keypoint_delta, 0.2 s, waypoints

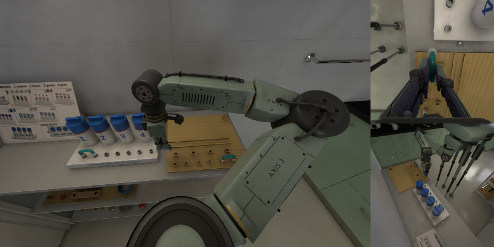R -89 403 289, 1 100 0, -9 0 100, 11. Base. Head -5 45. Camera 548, 0 71 71, 100 0 0

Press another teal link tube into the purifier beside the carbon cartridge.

R448497503498500512500500490 B500500500
